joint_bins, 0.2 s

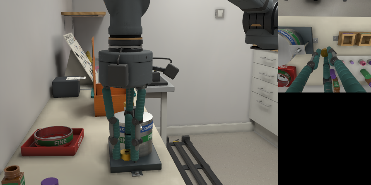R joints 21 -52 57 63 -19 70 -32, 622 194 75, 1 1 -100, -68 73 0, 25. Torso joints 750. Camera 663 745 325, -12 -97 -23, -99 12 -1

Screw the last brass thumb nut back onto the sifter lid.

134 123 121 129 126 136 39 31 127
